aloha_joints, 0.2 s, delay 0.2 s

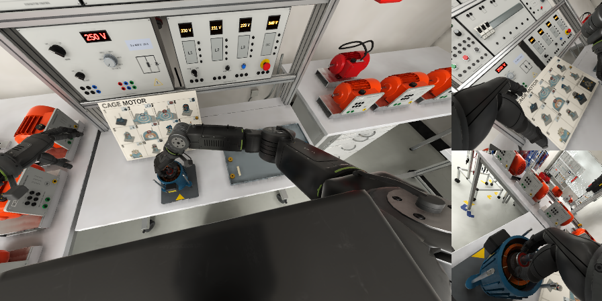R joints 53 5 -81 83 71 -57 -31, 390 162 153, 0 0 -100, -18 98 0, 26, tips 12 19 104, 20 57 105, 5 57 105, -8 36 47, -19 35 43. L joints -27 51 39 123 84 -54 -22, 429 382 337, 38 -18 -91, -82 38 -42, 81, tips 13 10 103, 18 -89 104, 3 -90 105, -11 -90 102, -24 -88 86. Torso joints 797. Base. Camera 118 -11 720, 49 -10 -86, -20 -98 0
[-0.463, 0.896, 0.685, 2.147, 1.465, -0.943, -0.381, 1.00, 0.013, 0.010, 0.103, 0.018, -0.089, 0.104, 0.003, -0.090, 0.105, -0.011, -0.090, 0.102, -0.024, -0.088, 0.086, 0.927, 0.087, -1.405, 1.449, 1.239, -1.000, -0.537, 0.32, 0.012, 0.019, 0.104, 0.020, 0.057, 0.105, 0.005, 0.057, 0.105, -0.008, 0.036, 0.047, -0.019, 0.035, 0.043, 0.797, 0.000, 0.000, 0.000]

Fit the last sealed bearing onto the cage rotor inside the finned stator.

[-0.462, 0.896, 0.684, 2.146, 1.465, -0.943, -0.381, 1.00, 0.013, 0.010, 0.103, 0.018, -0.089, 0.104, 0.003, -0.089, 0.105, -0.011, -0.090, 0.102, -0.024, -0.088, 0.086, 0.927, 0.089, -1.405, 1.452, 1.238, -1.001, -0.536, 0.29, 0.012, 0.019, 0.104, 0.020, 0.057, 0.105, 0.005, 0.057, 0.105, -0.008, 0.036, 0.047, -0.018, 0.035, 0.043, 0.797, 0.000, 0.000, 0.000]
